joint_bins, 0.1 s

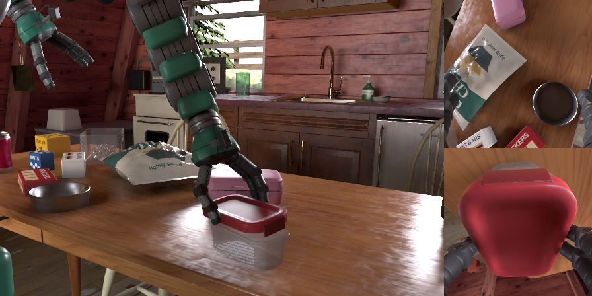R joints 9 10 -2 29 -38 15 51, 483 -435 89, -13 -48 -87, 89 -44 11, 86, tips 0 -51 146, 12 53 147, -12 52 147. L joints -12 2 12 27 1 13 6, 582 53 327, 37 -44 -82, -93 -12 -35, 126, tips 0 75 145, 12 -74 147, -12 -74 147. Camera -184 -720 321, 89 42 -17, 43 -90 1

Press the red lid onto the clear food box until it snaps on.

128 128 127 128 128 127 129 144 128 128 128 128 128 128 128 128 128 128 128 128 128 128 128 128 255 128 128 128 128 128 128 128 128 128
